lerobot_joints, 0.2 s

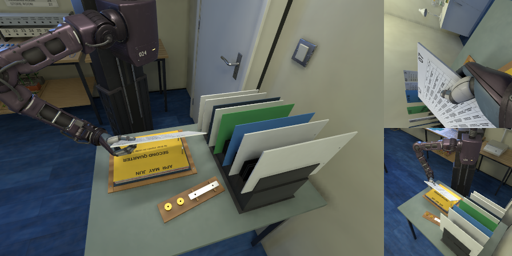R joints -18 88 -57 117 84 63 98, 328 -296 196, 65 71 26, 72 -47 -51, 0, tips 13 33 104, 17 47 105, 4 45 105, -11 40 102, -23 42 92. Torso joints 738. Base. Camera 703 -518 660, -39 61 -70, 81 59 6
{"j1.pos": -17.5, "j2.pos": 87.6, "j3.pos": -56.9, "j4.pos": 117.2, "j5.pos": 83.9, "j6.pos": 62.7, "j7.pos": 98.2, "grip.pos": 0, "thumb_x.pos": 12.8, "thumb_y.pos": 33.4, "thumb_z.pos": 103.9, "index_x.pos": 16.8, "index_y.pos": 47.1, "index_z.pos": 105.4, "middle_x.pos": 3.9, "middle_y.pos": 44.6, "middle_z.pos": 105.1, "ring_x.pos": -10.9, "ring_y.pos": 40.3, "ring_z.pos": 102.2, "little_x.pos": -23.1, "little_y.pos": 42.2, "little_z.pos": 91.9, "t1.pos": 738.2, "forward.pos": 0.0, "left.pos": 0.0, "turn_left.pos": 0.0}

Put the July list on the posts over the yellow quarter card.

{"j1.pos": -19.8, "j2.pos": 89.2, "j3.pos": -59.1, "j4.pos": 119.6, "j5.pos": 85.3, "j6.pos": 62.0, "j7.pos": 103.7, "grip.pos": 0, "thumb_x.pos": 13.8, "thumb_y.pos": 46.2, "thumb_z.pos": 99.0, "index_x.pos": 16.7, "index_y.pos": 38.7, "index_z.pos": 102.2, "middle_x.pos": 4.0, "middle_y.pos": 43.0, "middle_z.pos": 104.5, "ring_x.pos": -10.0, "ring_y.pos": 38.4, "ring_z.pos": 100.8, "little_x.pos": -23.0, "little_y.pos": 43.0, "little_z.pos": 91.9, "t1.pos": 738.2, "forward.pos": 0.0, "left.pos": 0.1, "turn_left.pos": 0.0}
